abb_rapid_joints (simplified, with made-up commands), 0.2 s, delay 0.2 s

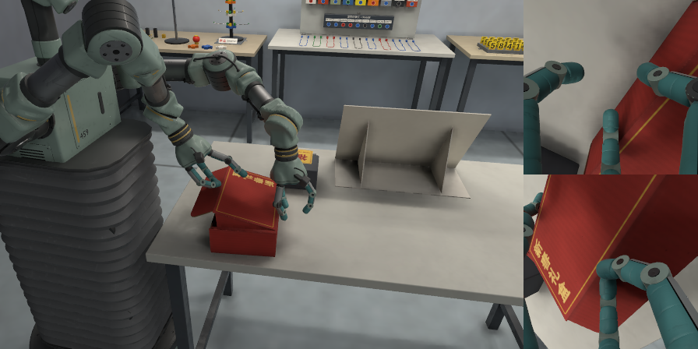R joints 129 2 -133 129 -132 58 111, 453 -17 912, 51 7 -86, -85 -11 -51, 57, tips 0 -81 146, -4 -4 138, -20 8 145. L joints 98 2 -119 53 -90 75 -87, 651 8 851, 14 -9 -99, -40 -92 2, 57, tips 0 36 147, 32 -18 147, -32 -18 146. Torso joints 295. Base. Camera 761 -867 1469, -19 84 -50, 98 22 1
T_ROB_R: MoveAbsJ [128.7,2.4,-133.2,128.8,-132.3,57.9,111.5], v10, fine, tool0;
T_ROB_R: g_MoveTo 56.8;
T_ROB_R: Set_thumb [0.0,-81.3,146.2];
T_ROB_R: Set_index [-3.8,-4.2,138.4];
T_ROB_R: Set_middle [-20.5,8.4,144.7];
T_ROB_L: MoveAbsJ [98.1,1.9,-118.6,53.3,-89.6,74.8,-87.3], v10, fine, tool0;
T_ROB_L: g_MoveTo 56.9;
T_ROB_L: Set_thumb [0.0,36.3,146.6];
T_ROB_L: Set_index [31.6,-18.4,146.8];
T_ROB_L: Set_middle [-31.6,-18.2,146.4];
Set_torso [295.2];
Set_base [0.0,0.0,0.0];

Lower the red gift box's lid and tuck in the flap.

T_ROB_R: MoveAbsJ [125.2,5.5,-130.7,121.4,-118.6,56.2,95.3], v150, fine, tool0;
T_ROB_R: g_MoveTo 57.2;
T_ROB_R: Set_index [-5.6,-5.5,137.1];
T_ROB_R: Set_middle [-19.4,4.0,144.4];
T_ROB_L: MoveAbsJ [98.3,2.0,-118.6,53.8,-89.7,74.6,-86.7], v10, fine, tool0;
T_ROB_L: g_MoveTo 58.4;
T_ROB_L: Set_thumb [0.0,36.7,146.8];
T_ROB_L: Set_index [31.8,-18.6,146.8];
T_ROB_L: Set_middle [-33.7,-17.0,146.4];
Set_base [0.0,-0.1,0.0];
